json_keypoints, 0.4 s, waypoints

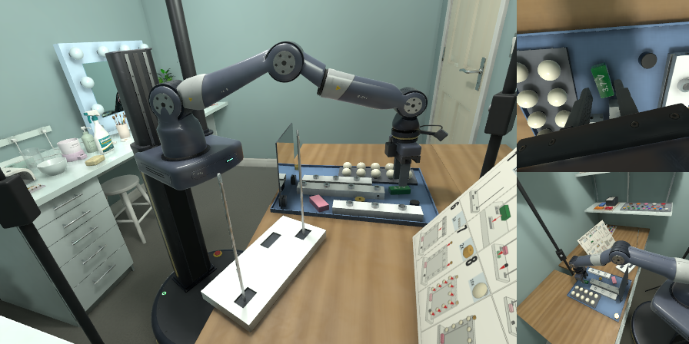R 630 353 52, 0 0 -100, 61 -79 0, 35. Base. Camera 843 -413 454, -66 62 -43, 72 68 -12
{"arm": {"points": [629.4, 352.5, 172.4, 613.1, 374.6, 52.4, 646.7, 330.6, 52.5]}, "base": [0.0, 0.0, 0.000]}

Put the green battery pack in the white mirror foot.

{"arm": {"points": [632.8, 352.8, 143.9, 616.4, 374.8, 23.9, 650.0, 330.8, 24.0]}, "base": [0.1, 0.0, 0.000]}
